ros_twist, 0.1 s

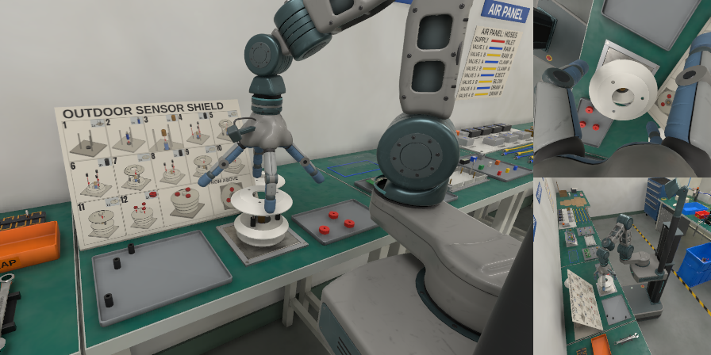R 428 178 128, 0 0 -100, 98 -18 0, 145, tips 0 -82 158, 124 0 138, 0 82 157, -124 0 138. Base. Camera -136 396 411, 85 -34 -40, -35 -94 5

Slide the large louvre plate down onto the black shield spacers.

twist: {linear: {x: 0.004, y: -0.003, z: -0.041}, angular: {x: 0.00, y: 0.00, z: 0.00}}
gripper: {position: 0.144}
thumb: {thumb_x: 0.000, thumb_y: 0.021, thumb_z: 0.000}
index: {index_x: 0.000, index_y: 0.000, index_z: 0.000}
middle: {middle_x: 0.000, middle_y: -0.025, middle_z: -0.004}
ring: {ring_x: 0.000, ring_y: 0.000, ring_z: 0.000}
cmd_vel: {linear: {x: 0.000, y: 0.000}, angular: {z: 0.00}}
